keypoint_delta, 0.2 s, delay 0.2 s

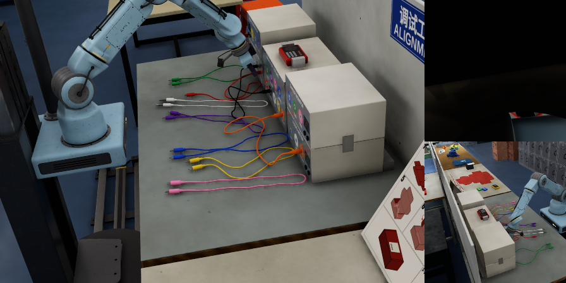R 56 830 1883, 40 92 5, 13 0 -99, 20. Base. Camera 889, -6 51 86, 99 11 0

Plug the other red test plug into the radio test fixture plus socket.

R497496500499500503500500494
